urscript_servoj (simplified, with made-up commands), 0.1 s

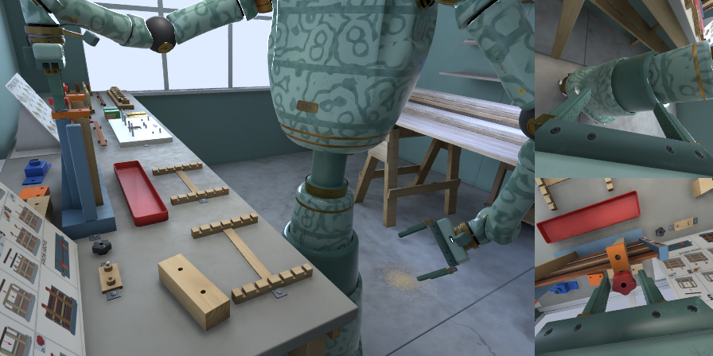R joints 56 37 -31 66 100 -136 -99, 536 -400 1107, 0 0 -100, 38 93 0, 49. L joints 1 46 -111 58 -112 -62 38, -7 276 739, 30 -72 -62, -45 -68 58, 110. Torso joints 500. Base. Camera 814 428 1258, -72 -58 -39, -64 77 4
right: servoj([0.9797, 0.6495, -0.5460, 1.1599, 1.7416, -2.3702, -1.7202])
right: rq_move(141)
left: servoj([0.0146, 0.7993, -1.9365, 1.0040, -1.9478, -1.0750, 0.6556])
left: rq_move(0)
set_torso([0.500])
set_base([0.000, 0.000, 0.0000])

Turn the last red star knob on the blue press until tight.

right: servoj([0.9789, 0.6559, -0.5496, 1.1669, 1.7499, -2.3715, -1.6808])
right: rq_move(234)
left: servoj([0.0140, 0.7990, -1.9364, 1.0027, -1.9478, -1.0763, 0.6563])
set_base([0.000, 0.000, 0.0003])
